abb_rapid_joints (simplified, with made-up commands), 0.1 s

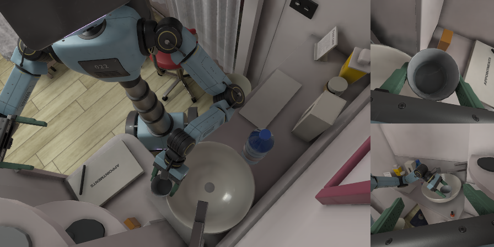R joints 60 36 -16 112 -72 80 -14, 406 -112 549, 12 94 -30, 99 -13 1, 110. L joints 32 40 -26 119 -128 77 7, 497 181 257, 56 -42 -71, -60 -80 0, 77. Torso joints 424. Camera 574 364 1134, -33 -11 -94, 2 99 -12
T_ROB_R: MoveAbsJ [60.5,35.7,-15.5,112.3,-72.4,79.9,-14.5], v10, fine, tool0;
T_ROB_R: g_MoveTo 110.0;
T_ROB_L: MoveAbsJ [31.9,40.3,-26.3,119.0,-128.0,76.9,7.0], v10, fine, tool0;
T_ROB_L: g_MoveTo 77.4;
Set_torso [423.5];

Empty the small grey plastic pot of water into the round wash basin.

T_ROB_L: MoveAbsJ [28.7,44.2,-22.2,119.1,-123.3,75.2,6.4], v200, fine, tool0;
T_ROB_L: g_MoveTo 73.6;
